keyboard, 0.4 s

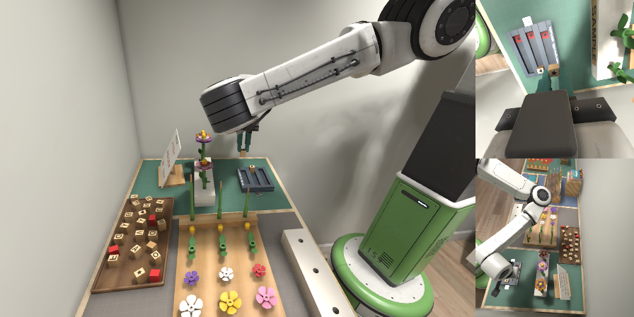R 51 375 741, 2 99 -13, -99 0 -12, 19. Base. Camera 508, 4 49 87, 100 -8 0

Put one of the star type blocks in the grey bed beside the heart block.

> d7 f46 w12 q2 x6
